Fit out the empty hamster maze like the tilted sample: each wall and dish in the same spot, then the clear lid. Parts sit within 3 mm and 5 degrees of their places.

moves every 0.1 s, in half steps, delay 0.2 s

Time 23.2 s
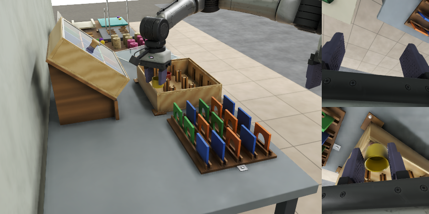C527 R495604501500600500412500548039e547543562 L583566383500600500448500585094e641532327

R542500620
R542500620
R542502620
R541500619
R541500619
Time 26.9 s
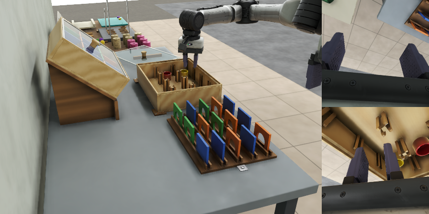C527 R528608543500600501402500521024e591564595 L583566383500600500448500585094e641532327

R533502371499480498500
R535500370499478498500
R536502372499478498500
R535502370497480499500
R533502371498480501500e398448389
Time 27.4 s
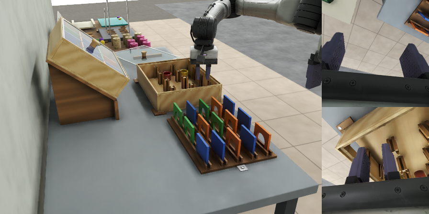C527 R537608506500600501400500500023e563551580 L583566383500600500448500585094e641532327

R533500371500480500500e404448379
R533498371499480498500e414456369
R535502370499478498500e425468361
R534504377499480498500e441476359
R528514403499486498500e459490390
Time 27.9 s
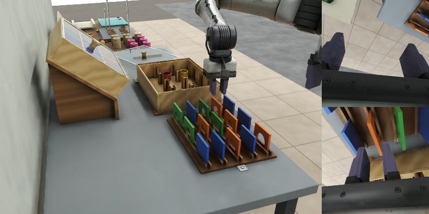C527 R545608476500600501401500483023e543541555 L583566383500600500448500585094e641532327

R518520436497490499500
R509518470
hold
R500502500
hold
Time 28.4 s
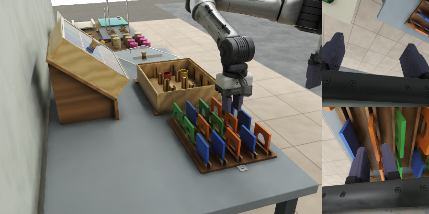C527 R551611454500600500404500472023e533539530 L583566383500600500448500585094e641532327

R500504500
R500522500
R500538500501498502476
R502538499
R502528499500500500500
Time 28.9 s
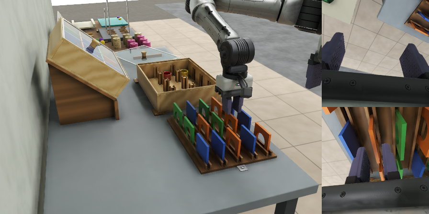C527 R550614454500600500404500472023e532541529 L583566383500600500448500585094e641532327

R500516500
hold
hold
hold
hold
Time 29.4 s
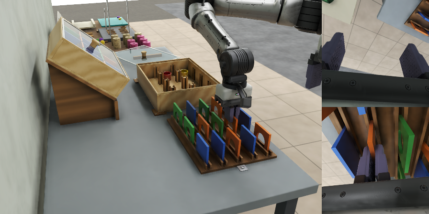C527 R551619454500600500404500471005e532543528 L583566383500600500448500585094e641532327

hold
R500472500
R500440500500504500500e507464512
R497410504500518500500e512450518
R496398514500532500500e518448533
R490418549500544500500
R481452587502552499500
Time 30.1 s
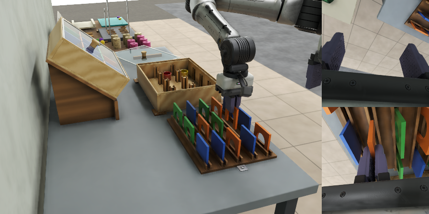C527 R550605455500600500402500480005e534534533 L583566383500600500448500585094e641532327

R476480613502554499500
R475494618500552500500
R473500619500552500500
R473502619502552499500
R473502619502552499500
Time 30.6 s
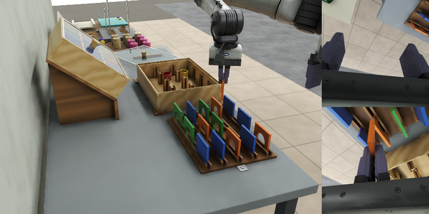C527 R545595479500600499403500526005e549540564 L583566383500600500448500585094e641532327

R473502619500554500500
R472502622501554502500
R472502622503552501500
R471502620502552499500e589558552
R470502618502552499500e580556539
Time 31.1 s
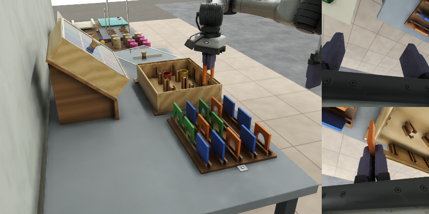C527 R538595511500600499427500568005e574555587 L583566383500600500448500585094e641532327

R470502618500552500500e576548532
R473504614503550501500e565536524
R481516587503538501500e546526514
R488526554503524501500e529518507
R493522524
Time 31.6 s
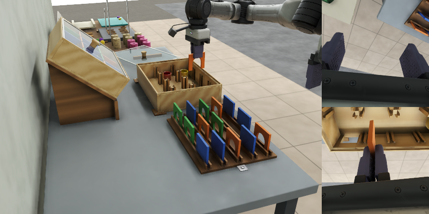C527 R532596539500600499461501592005e590565594 L583566383500600500448500585094e641532327

hold
R498500501500500500500
hold
R500502500
R502516499
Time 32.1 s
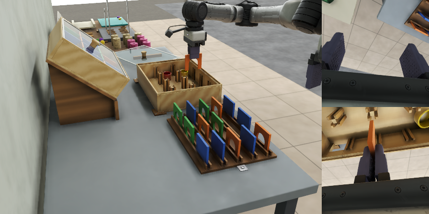C527 R530599546500600500471500596005e593568595 L583566383500600500448500585094e641532327

R503530501
R505530502
R506526503
R505524502
R502526499
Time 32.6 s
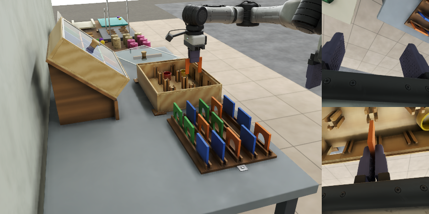C527 R531605546500600500471500596005e595568596 L583566383500600500448500585094e641532327

R500534500
R498542501e499506498
R500546500e502508499
R499546498500502500510e500504500
R499532498500502500509
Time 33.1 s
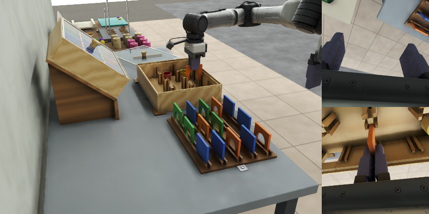C527 R531614546500600500471500596005e596569596 L583566383500600500448500585094e641532327

R498516501
hold
R500502500
hold
hold
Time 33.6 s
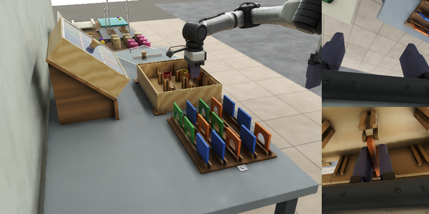C527 R531620546500600500472500596014e595569596 L583566383500600500448500585094e641532327

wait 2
R500470500500498500500
R502444495500494500510
R512442464500478500500
R526458429500458500500e471490493
R535478400500446500500e451482485
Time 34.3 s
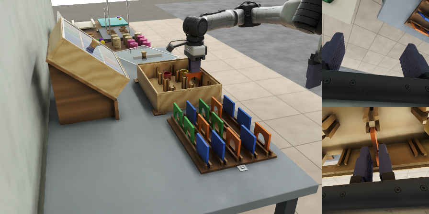C527 R532611543500600500465500594015e594567596 L583566383500600500448500585094e641532327

R539494386500442500500e434468479
R541500382500440500500e420456470
R541500385499442498500e408444459
R540500383499442498500
R542500380499442498500
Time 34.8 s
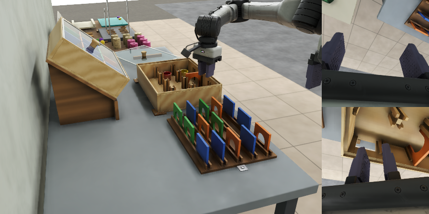C527 R542608515499600501423499564024e576558588 L583566383500600500448500585094e641532327

R542500380497442499500
R540500381497442499500e394444391
R541500382500440500500e398448373
R540500381500442500500e407452361
R540500381499442498500e423462355
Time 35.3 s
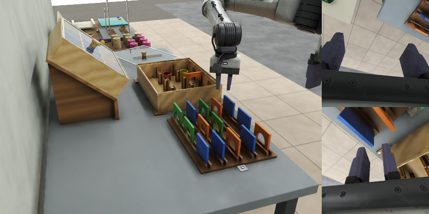C527 R553608483500600501401499516024e547543562 L583566383500600500448500585094e641532327

R539502386499444498500e439472356
R530512411497456499500e460488387
R522520443497472499500
R509516475
R502506492500496500500
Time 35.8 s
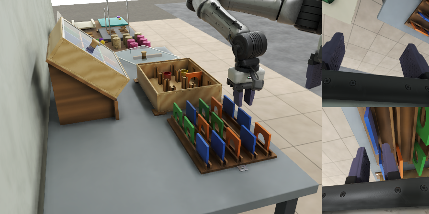C527 R561610458500600500404500473024e533537531 L583566383500600500448500585094e641532327

hold
hold
R499520498
R500540500498500501476
R500540500
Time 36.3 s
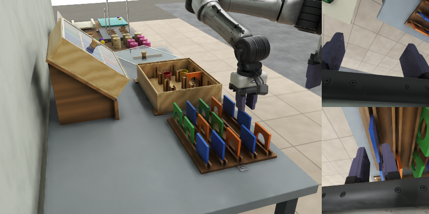C527 R562611457500600500404500471024e533538529 L583566383500600500448500585094e641532327

R500528500
R500514500
hold
hold
hold
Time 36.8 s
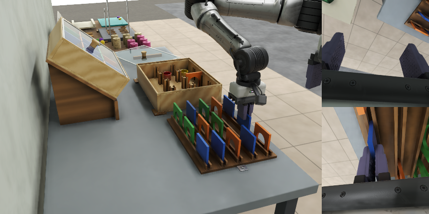C527 R562619457500600499404500471005e532543527 L583566383500600500448500585094e641532327

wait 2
R500472500
R498438501500504500500
R496406505503518501500e513446520
R490396515504534500500e520440533
R471418547504546500500e530464573
R450454581504552500500e541498610
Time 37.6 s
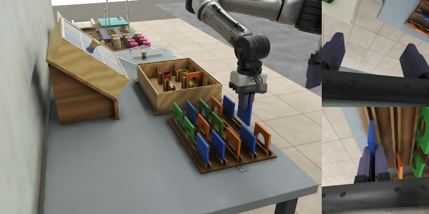C527 R561604458499600500402499480005e535533532 L583566383500600500448500585094e641532327

R439484603504554498500e551522625
R437498606504554498500
R434500606504552500500
R432502607506552499500
R432502607506552499500
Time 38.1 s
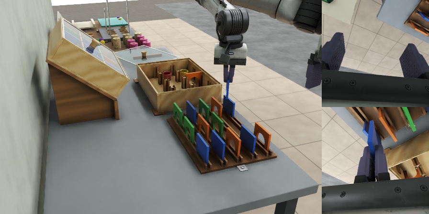C527 R547595481502600503404501527005e548538563 L583566383500600500448500585094e641532326

R433502608506552499500
R434502606504552498500
R432502607504552498500
R433502608505552497500
R432502607505552497500
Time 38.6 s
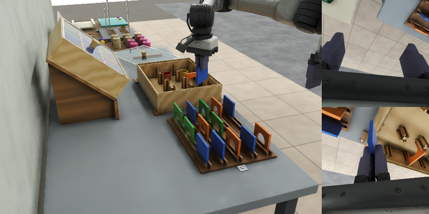C527 R532595506505600505423501564005e562548579 L583566383500600500448500585094e641532327

R434502606504552498500
R437504602504550498500
R451514578504538498500
R468524551502524499500
R484520525502512499500
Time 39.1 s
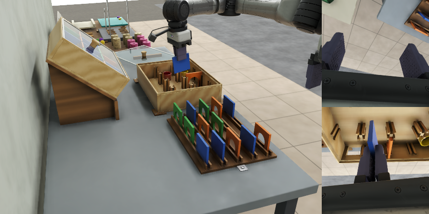C527 R513596536511599503464501593005e572554586 L583566383500600500448500585094e641532327

hold
hold
hold
R499520498
R499538498501500502500
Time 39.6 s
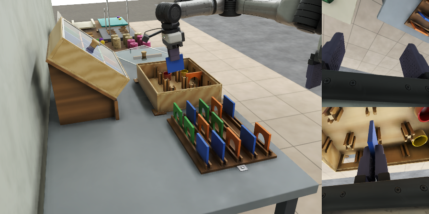C527 R511599540512599503472500596005e572554586 L583566383500600500448500585094e641532327

R501540497
R500528500
R497518499
R496512500499500503500
R500512500497500511500
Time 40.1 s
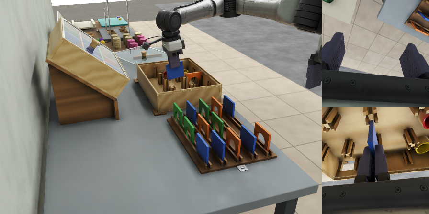C527 R510606540511599504472500596005e571554586 L583566383500600500448500585094e641532327

R505518502495500516500
R505530502495500516500
R505538502497500511500
R503542501498500505500
R500540500498500501510
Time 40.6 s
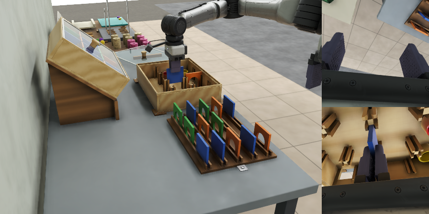C527 R511613540501600501472500596005e576556588 L583566383500600500448500585094e641532327

R500526500500500500509
R501514502500500500500
hold
R500502500
hold
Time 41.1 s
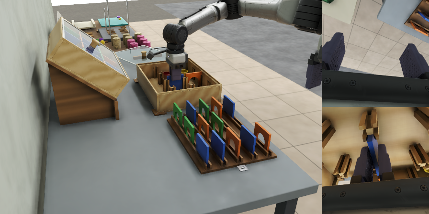C527 R511620540500600500472500596015e575556588 L583566383500600500448500585094e641532327

hold
hold
hold
R500470500
R502444495500496500510
R512442464500476500500
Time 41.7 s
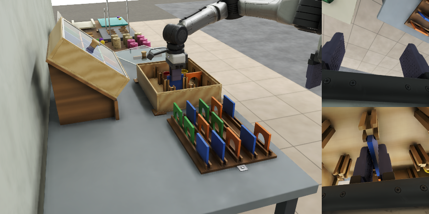C527 R511617540500600500472500596014e575556588 L583566383500600500448500585094e641532327

R522460427500456500500
R531480397500446500500
R536494385500442500500
R537500383500442500500
R539500382500442500500e432474446 Le502500499
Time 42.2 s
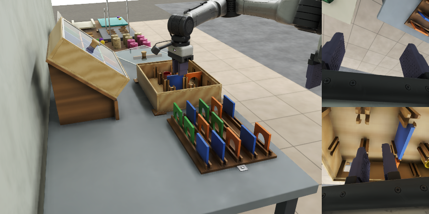C527 R517608521499600500438499579024e569553584 L583566383500600500448500585094e641532327

R538500380499442498500e429466436
R536498381499442498500
R537500383500442500500
R539500382500442500500
R539502382499442498500
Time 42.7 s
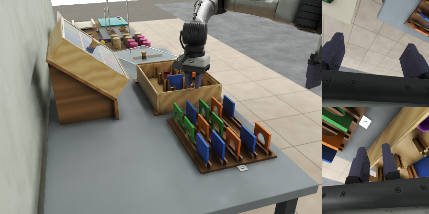C527 R527608489499600501407499536024e550545566 L583566383500600500448500585094e641532327

R537500383499442498500e440478389
R537500383498444501500e448476387
R535502388498446501500
R527512415499458498500
R516520446499474498500
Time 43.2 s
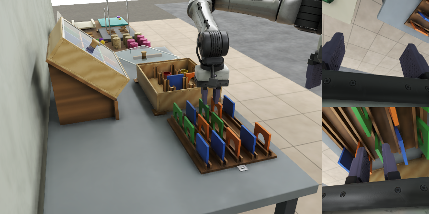C527 R537609458499600500401499484024e534540536 L583566383500600500448500585094e641532327

R507516476500488500500
hold
hold
hold
hold
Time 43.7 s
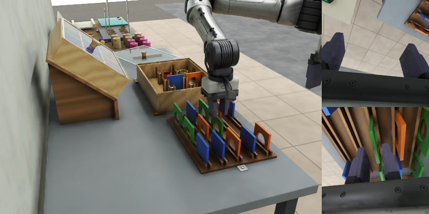C527 R539611451500600500404500472024e532541528 L583566383500600500448500585094e641532327

hold
R501520502
R501538502498498501476
R503540501
R502526499
R500514500
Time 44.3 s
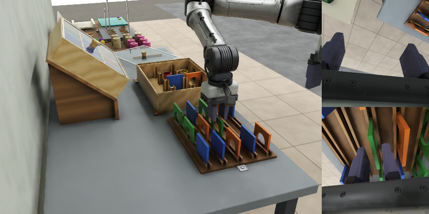C527 R540617451499600500404499471018e532544528 L583566383500600500448500585094e641532327

hold
hold
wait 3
R498474501e503480501
R498442501
R498408505
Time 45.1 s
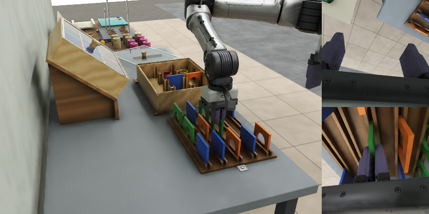C527 R540619451499600500404499471005e532545527 L583566383500600500448500585094e641532327

R497398520502500499500
R489418556
R483452591504500500500e534486593
R478480616507502501500
R478494621507500501500
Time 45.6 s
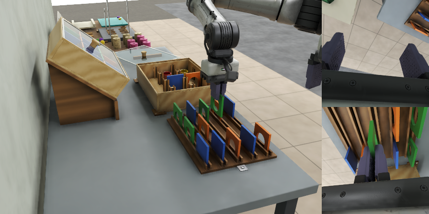C527 R538597459499600500404499471005e537536542 L583566383500600500448500585094e641532327

R477500621505500502500
R476502620505500502500
R477502621507500501500
R477502621
R477502621505500502500
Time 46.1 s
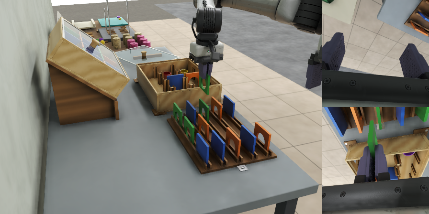C527 R532595490498600505404500471005e553544570 L583566383500600500448500585094e641532327

R477502621506500503500
R477500621506500503500
R477502614505500502500
R482514589505502502500e553530531
R487524557e531522515
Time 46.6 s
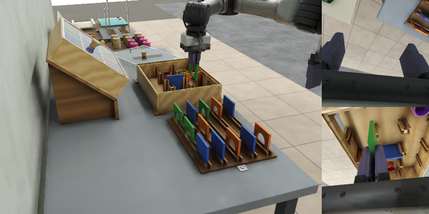C527 R526596522497600509404499471005e574555587 L583566383500600500448500585094e641532327

R493518524503500501500e512510505
Re503502501
hold
hold
R500520500
